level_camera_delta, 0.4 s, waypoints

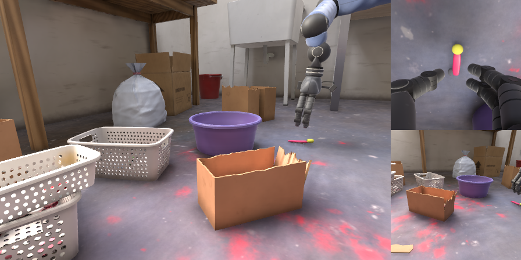R 435 210 891, -10 99 4, -57 -2 -82, 41, tips 0 -33 177, 15 31 178, -15 31 178. Camera 309, -1 26 97, 100 3 0

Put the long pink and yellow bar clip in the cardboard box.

R492579504496500488500t500500500i500499500m500500500
